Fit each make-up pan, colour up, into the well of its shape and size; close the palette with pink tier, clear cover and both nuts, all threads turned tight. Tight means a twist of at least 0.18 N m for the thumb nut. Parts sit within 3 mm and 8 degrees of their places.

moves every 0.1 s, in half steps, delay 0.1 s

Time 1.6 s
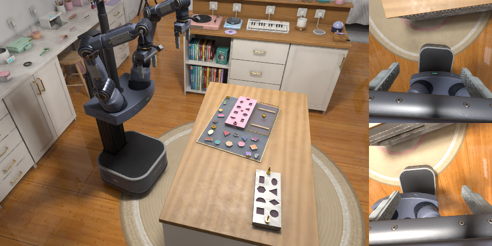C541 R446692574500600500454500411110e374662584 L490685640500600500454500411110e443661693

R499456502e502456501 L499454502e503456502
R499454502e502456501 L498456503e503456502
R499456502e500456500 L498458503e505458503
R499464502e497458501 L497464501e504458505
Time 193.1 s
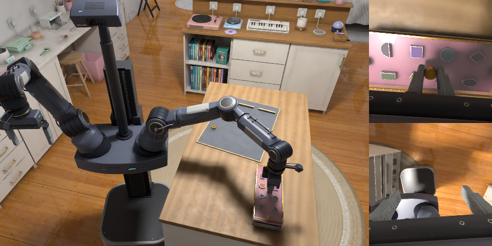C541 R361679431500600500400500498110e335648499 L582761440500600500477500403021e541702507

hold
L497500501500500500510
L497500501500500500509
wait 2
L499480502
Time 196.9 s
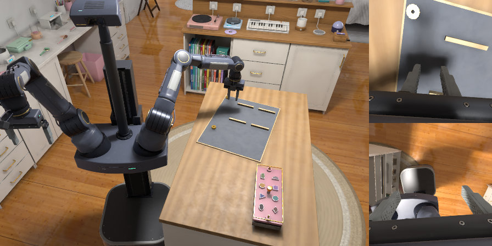C541 R361679431500600500400500498110e335647499 L561760608500600500597500475035e488688587

L489524601500472500500
L490528581503478499500
L494528548503486499500
L498522522500492500500
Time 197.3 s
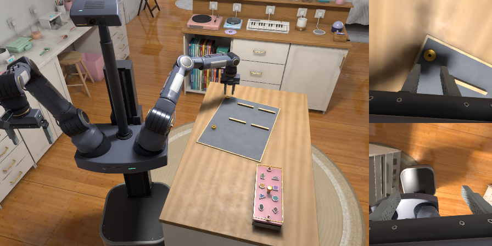C541 R361679431500600500400500498110e335647499 L559765627500600500600500493035e491697590

hold
hold
L498498499503500499500
L498498499
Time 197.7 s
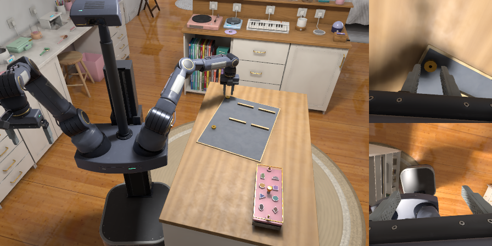C541 R361679431500600500400500498110e335647499 L559767629500600499600500495035e492698590

hold
hold
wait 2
L500500496
hold
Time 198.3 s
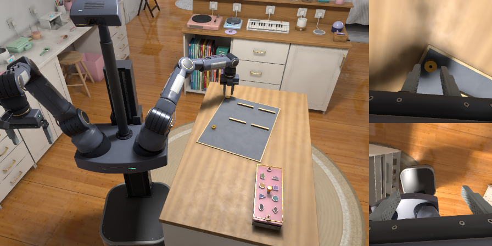C541 R361679431500600500400500498110e335647499 L559768628500600500600500495035e492698590

hold
hold
L498514499
L498530499
L498532499
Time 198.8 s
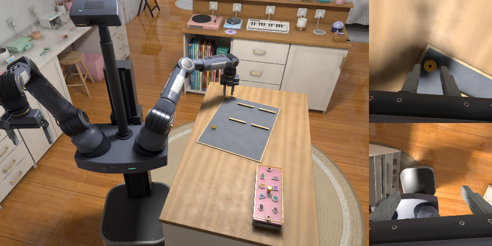C541 R361679431500600500400500498110e335647499 L559770628500600500600500495035e492699591

L498522499
L498512499
hold
hold
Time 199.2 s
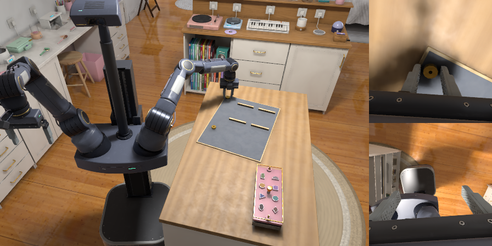C541 R361679431500600500400500498110e335647499 L559774628500600500600500495035e492701591

L498498499500500500465
hold
hold
hold
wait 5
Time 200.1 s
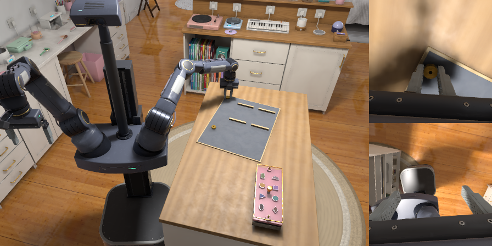C541 R361679431500600500400500498110e335647499 L559774628500600500600500495023e492701591

hold
L498486499
L498464499
L502448482500498500500
L507442450500496500500
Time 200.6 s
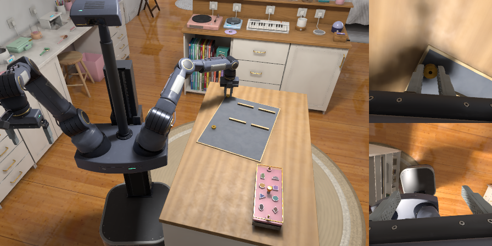C541 R361679431500600500400500498110e335647499 L559768627500600500600500496023e491697590

L511450422500494500500
L513460407500492500500
L517470397498492499500e494458480
L518476396498494499500
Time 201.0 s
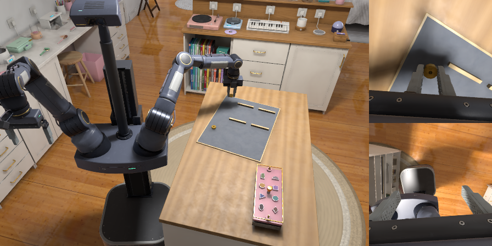C541 R361679431500600500400500498110e335648499 L563759608500600501600500501023e489686585

L517482397499494502500
L516482395500492500500
L517484393498492499500
L516486395498494499500
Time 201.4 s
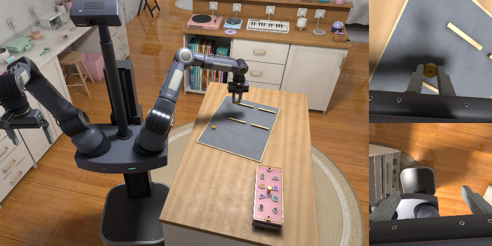C541 R361679431500600500400500498110e335648499 L567756586500600501600500506023e491678579

L516488395499494502500
L517490397500492500500
L516490395498492499500e526482466
L516490395498494499500e527486467
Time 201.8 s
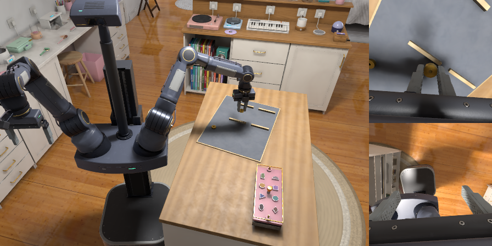C541 R361679431500600500400500498110e335648499 L571754564500600500599500512023e497673571

L517492397500494500500e530488462
L516492395500492500500e534488460
L516492395500492500500
L515494396498494499500
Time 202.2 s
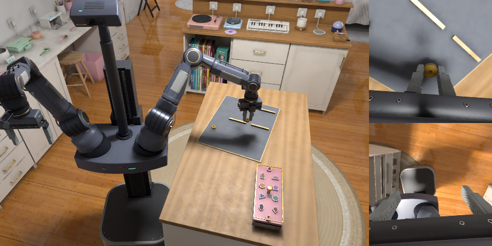C541 R361679431500600500400500498110e335647499 L575753542500600501599500517023e504670563

L516496395498494499500
L517496397500492500500
L516494395500492500500
L517496397500494500500
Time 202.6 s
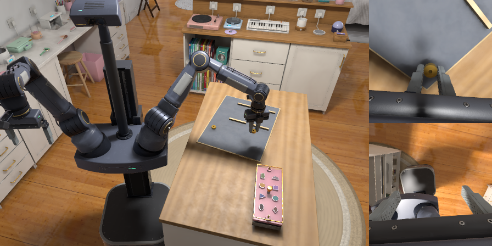C541 R362679431500600500400500498110e335647499 L580752519500600500598500522023e513671553

L516496395498494499500
L517498397499492497500
L515500396501492498500
L514502398500494500500
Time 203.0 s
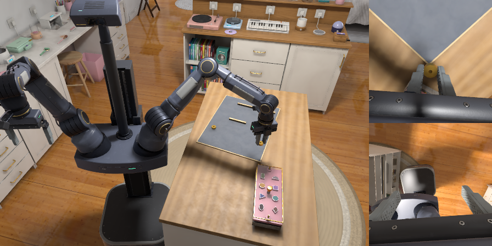C541 R361679431500600500400500498110e335647499 L584752497500600501596500527023e523675542

L516502399498494499500
L515504408498494499500
L510508424500494500500
L507514450
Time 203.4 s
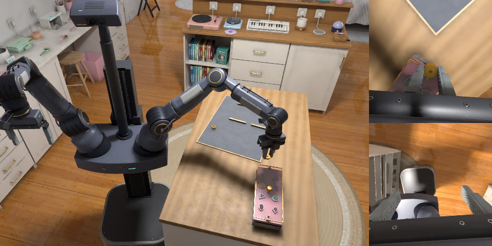C541 R362679431500600500400500498110e335647499 L587754477499600500595500532023e531682530

L503512476
hold
L497498501498500499500
hold
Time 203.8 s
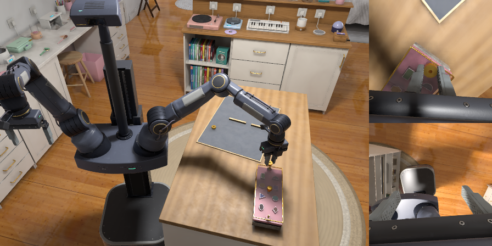C541 R361679431500600500400500498110e335647500 L588756473500600500595500532023e533684528

hold
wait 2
L497496505
hold
hold
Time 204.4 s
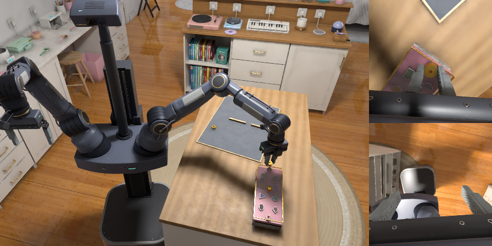C541 R362679431500600500400500498110e335647499 L588755474500600500595500532023e533684528

hold
L499504494
L501508487
L502510489
L499506497
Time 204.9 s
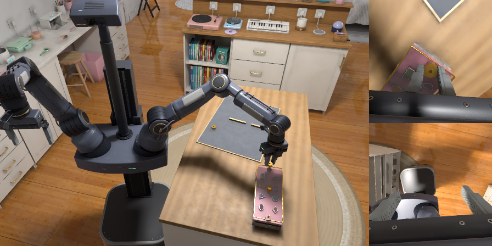C541 R362679431500600500400500498110e335647499 L588757472500600500595500532023e534685526

L499504502
L496506502
L496510502
L496512502
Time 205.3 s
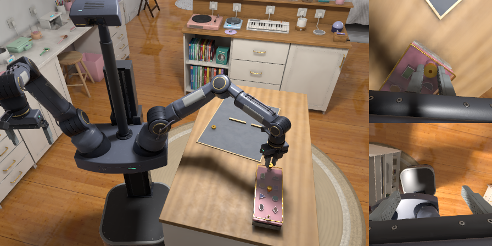C541 R361679431500600500400500498110e335647499 L589757472500600500595500532023e534685527

L499516502
L499516502
L499516502
hold
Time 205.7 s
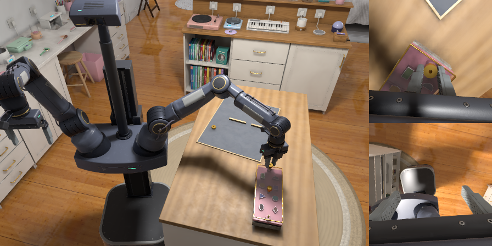C541 R361679431500600500400500498110e335647499 L589759471500600500595500532024e534686527

hold
L498504503500540500500
L498504503502582501500
L500504504502600501500
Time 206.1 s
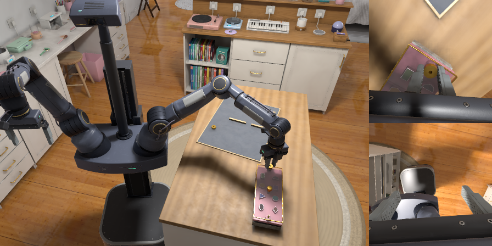C541 R361679431500600500400500498110e335647499 L589759471500600500600500504023e535688527

L500504504500600500500
L501502503500602500500
L501502503500602500500
L501502503500600500500
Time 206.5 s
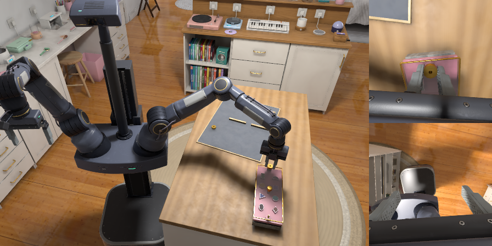C541 R361679431500600500400500498110e335647499 L589759471500600500583500444023e537691529

L502502501500602500500
L502502501500600500500
L502502501500600500500
L503502499500604500500
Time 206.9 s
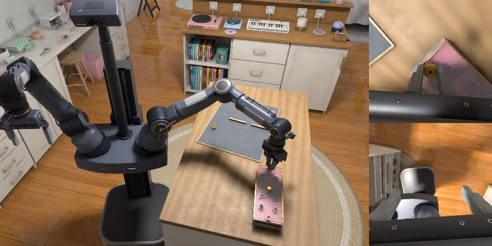C541 R361679431500600500400500498110e335647499 L589759471500600500524500403023e538694530

L503502499501602498500
L501502498499600497500
L501502498498602499500
L499502497500600500500
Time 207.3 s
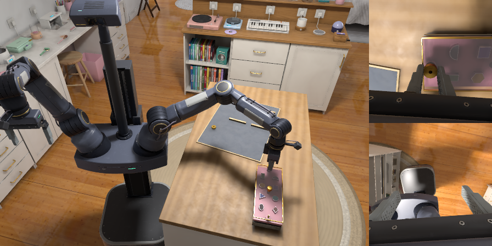C541 R361679431500600500400500498110e335647499 L589759471500600500451500413023e539697531

L499502497500600500500e505520503
L499500497498602499500
L498500496498602499500
L498500496498604499500
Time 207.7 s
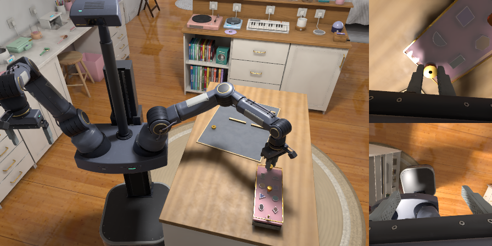C541 R361679431500600500400500498110e335648499 L589759471500600501405500468023e540700531

L497500498498602499500
L497500498500602500500
L497500498499600502500
L494500499499602502500
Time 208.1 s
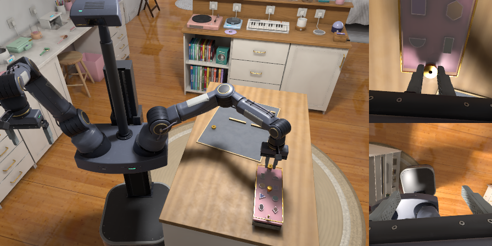C541 R362679431500600500400500498110e335648499 L589759471500600501412500548023e540702532

L494500499497602501500
L496500500499602502500e504518505
L494500501500604500500
L494500501500600500500
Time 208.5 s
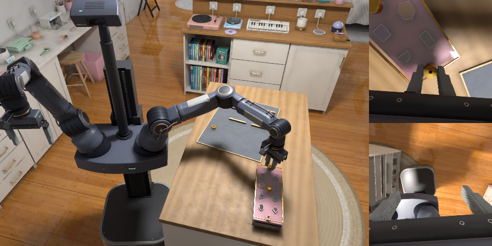C541 R362679431500600500400500498110e335647499 L589759471501600501467500594023e541705533

L494500501499600502500
L494498501499584502500
L494498501499564502510
L494498501499540502509
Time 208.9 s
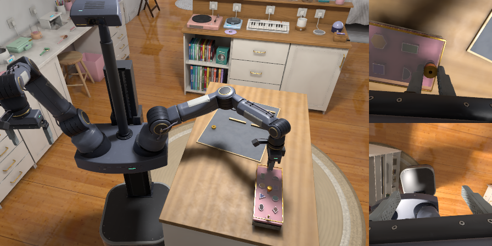C541 R362679431500600500400500498110e335647499 L589759471501600500522500597023e541706534

L494498501499520502500
hold
L499498502500502500500
hold
